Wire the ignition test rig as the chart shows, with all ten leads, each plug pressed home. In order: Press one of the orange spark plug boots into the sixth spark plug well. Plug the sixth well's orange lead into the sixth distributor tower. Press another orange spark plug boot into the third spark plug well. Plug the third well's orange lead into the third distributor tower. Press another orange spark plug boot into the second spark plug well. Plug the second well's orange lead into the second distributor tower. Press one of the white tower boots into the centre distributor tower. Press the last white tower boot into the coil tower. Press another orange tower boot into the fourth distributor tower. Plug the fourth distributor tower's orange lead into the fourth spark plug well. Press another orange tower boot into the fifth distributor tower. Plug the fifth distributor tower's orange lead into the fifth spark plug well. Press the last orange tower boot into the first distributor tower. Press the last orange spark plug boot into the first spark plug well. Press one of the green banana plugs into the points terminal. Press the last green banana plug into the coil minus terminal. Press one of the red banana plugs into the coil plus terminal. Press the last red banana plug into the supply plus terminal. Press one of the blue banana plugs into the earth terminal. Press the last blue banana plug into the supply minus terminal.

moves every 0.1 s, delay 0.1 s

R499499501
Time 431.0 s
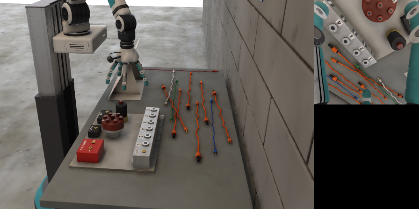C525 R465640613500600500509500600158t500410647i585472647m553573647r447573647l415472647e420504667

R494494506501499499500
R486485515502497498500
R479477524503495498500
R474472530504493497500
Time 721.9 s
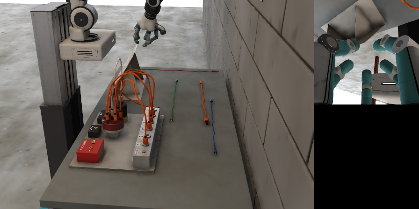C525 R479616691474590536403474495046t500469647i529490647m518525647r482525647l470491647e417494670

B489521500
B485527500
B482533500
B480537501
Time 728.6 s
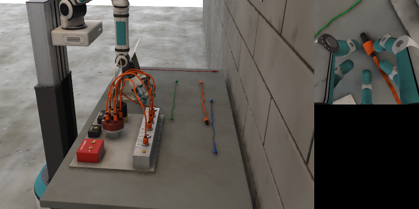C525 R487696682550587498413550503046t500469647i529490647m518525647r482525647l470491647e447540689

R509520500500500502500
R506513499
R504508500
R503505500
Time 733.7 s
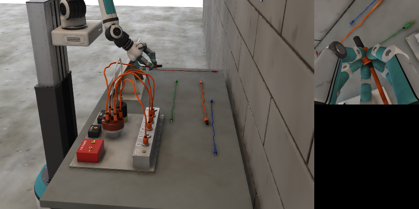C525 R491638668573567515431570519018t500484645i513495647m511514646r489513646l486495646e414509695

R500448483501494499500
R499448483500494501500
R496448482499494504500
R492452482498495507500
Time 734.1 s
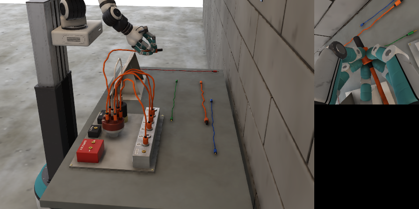C525 R491616661571567522430570513018t500483645i513495647m511514646r489513646l486495646e405502703

R479465485499497510500
R468480492502499513500
R466493506503499516500
R470502521504497518500
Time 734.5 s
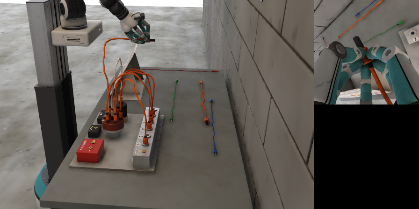C525 R481604656558577525419557511018t500483645i513495647m511514646r489513646l486495646e398498709

R476507530504495518500
R480506532503494518500
R482502531500494516500
R483498526498495514500
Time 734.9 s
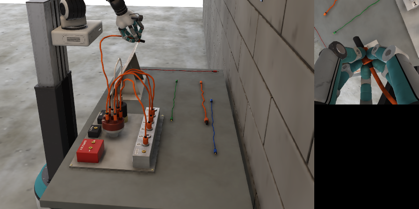C525 R469606669532590531405532506018t500484645i513495647m511514646r489513646l486495646e394496717

R488497516499497509500
R495499506
hold
hold
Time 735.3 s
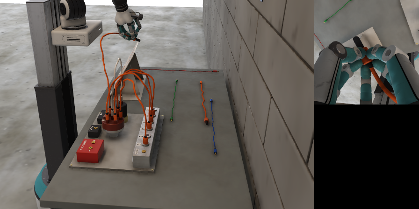C525 R466605674524592531403524503018t500484645i513495647m511514646r489513646l486495646e393495720

R500499500
hold
R500499501
hold
hold
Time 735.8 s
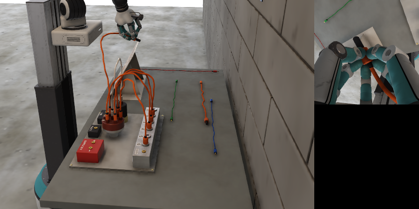C525 R466605674524592531403524503018t500484645i513495647m511514646r489513646l486495646e393495719

hold
B501498500
B503491500
B507482500
B511472500
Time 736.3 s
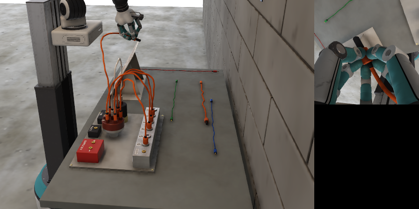C525 R466605673524592531403524503018t500484645i513495647m511514646r489513646l486495646e394495718

R501501496 B514463500
B516455500
B519448500
B521443500
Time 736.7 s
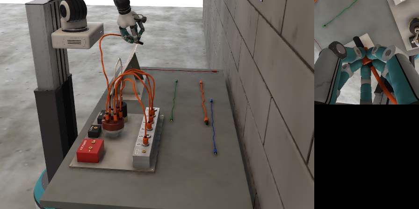C525 R471606654524592531403524503018t500483645i513495647m511514646r489513646l486495646e400495696

B523439500
B524437500
B524436500
B523437500
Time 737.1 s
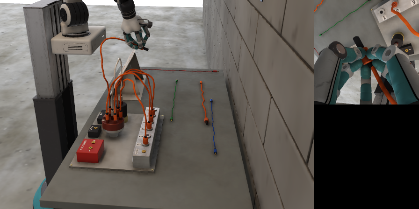C525 R478605630524592531403524503018t500483645i513495647m511514646r489513646l486495646e405495676

B522439500
B521443500
B519448499
B517455499
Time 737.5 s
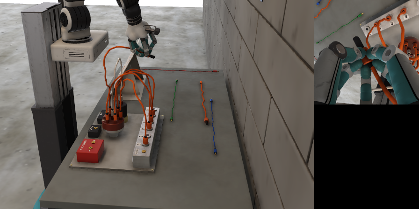C525 R486606600524592531403524503018t500484645i513495647m511514646r489513646l486495646e414495643

B514462500
B511471500
B508480500
B504490500
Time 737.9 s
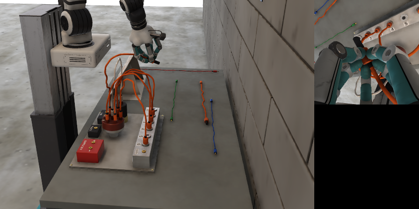C525 R491606584524592531403524503018t500484645i513495647m511514646r489513646l486495646e418495630

hold
hold
hold
hold
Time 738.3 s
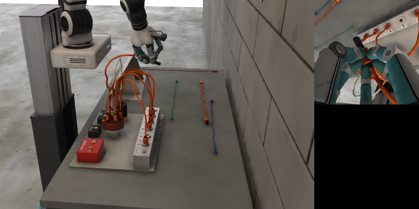C525 R491605583524592531403524503017t500484645i513495647m511514646r489512646l486495646e418495629

R500500499499500501500
R504502503495498506500
R508503507491495510500
R511504508488494513500
